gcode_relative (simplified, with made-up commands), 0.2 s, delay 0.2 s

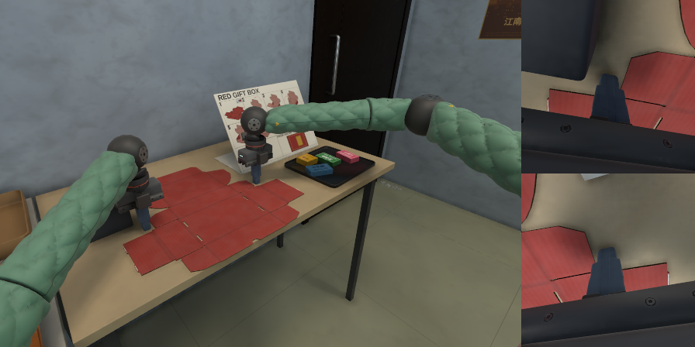R 879 -191 12, 0 0 -100, 0 -100 0, 0. L 877 189 12, 0 0 -100, 0 -100 0, 0. Base. Camera 197 341 485, 69 -56 -46, -64 -77 -2

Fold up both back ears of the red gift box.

T1 G91 G1 X-0.7 Y5.2 Z-0.8 A0.0 B0.0 C0.0 S0.3
T2 G91 G1 X-0.5 Y-4.6 Z-1.0 A0.0 B0.0 C0.0 S0.1
